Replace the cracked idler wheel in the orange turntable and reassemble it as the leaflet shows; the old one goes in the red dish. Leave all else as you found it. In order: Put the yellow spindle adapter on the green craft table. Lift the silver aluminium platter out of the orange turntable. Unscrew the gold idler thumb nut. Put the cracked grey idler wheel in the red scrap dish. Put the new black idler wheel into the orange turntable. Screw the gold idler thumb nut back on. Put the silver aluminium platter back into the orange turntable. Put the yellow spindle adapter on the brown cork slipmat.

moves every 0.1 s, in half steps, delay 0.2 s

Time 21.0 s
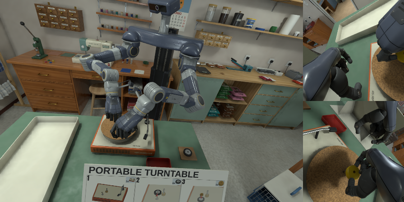C534 R468627384500600500535500406018t517523607i517569608m506544568r490540561l479540555e409584470 L487620355500600500584500554038t515490614i515417615m506456575r490460566l478461560e573597402

R402524503e484516543
R406536502m500500497l500501498e490522538
R419554502e498530528
R436570503m500501498r500501499l500501499e504536523
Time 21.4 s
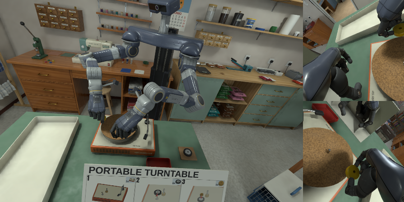C534 R447630384500600500535500406018t518523607i518569608m506544565r490541558l479540553e405587480 L487620355500600500584500554038t515490614i515417615m506456575r491460566l478461560e573597402

R454582503e510540515
R466586501498502501500e515540508
R480576501i501491496r499501499
R491558502
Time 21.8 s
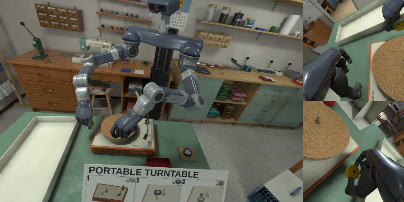C534 R434646384500600500535500406019t518523607i518569608m506544563r490542557l478541551e407596484 L487620355500600500584500554038t515490614i515417615m506456575r491460566l478461560e573597402

R498534501
R498516501
R501506502
hold
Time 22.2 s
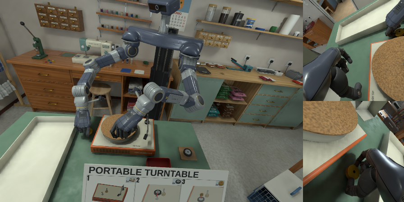C534 R432658384500600500534500406019t518523607i517569608m506545563r490542556l478541551e409600485 L487620355500600500584500554038t515490614i515417615m506456575r490460566l478461560e573597402

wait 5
Rt499505499i501494498
Rt500501500i500498500
Rt500499500i500501500
Rt500497500i500503500
Rt500496500i500504499
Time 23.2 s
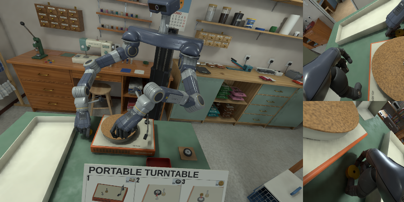C534 R432658384500600500534500406019t518523607i517569608m506545563r490542556l478541551e409600485 L487620355500600500584500554038t515490614i515417615m506456575r490460566l478461560e573597402

Rt499495500i499506500m500500501r500500501l500500501
Rt498493501i498508501m500499505r500500503
Rt498495501i499506501m500498507r500499504l501498505
Rm500499507r500498507l500499503
